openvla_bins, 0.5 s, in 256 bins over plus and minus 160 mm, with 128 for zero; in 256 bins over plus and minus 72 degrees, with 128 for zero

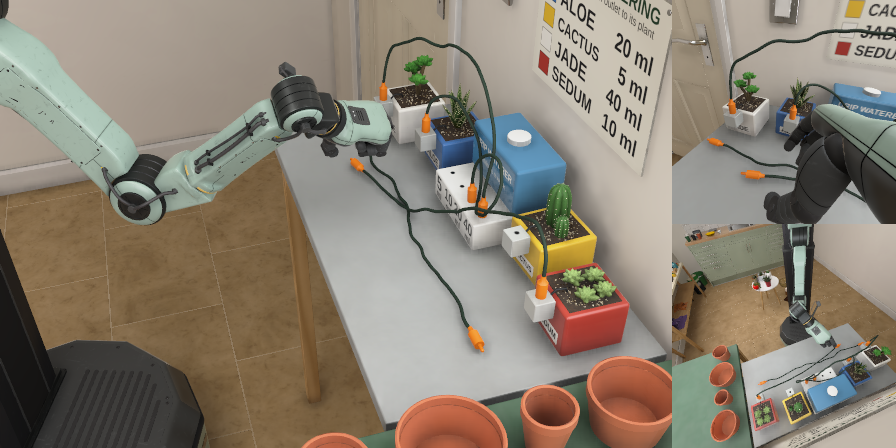R 37 -145 1510, -7 38 92, 95 -24 17, 45, tips 18 13 145, 20 100 147, 8 53 89, -14 49 80. Camera 907, -5 -79 -61

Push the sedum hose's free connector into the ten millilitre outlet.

122 133 162 123 113 119 99 128 128 128 128 128 128 128 128 128 128 128 128
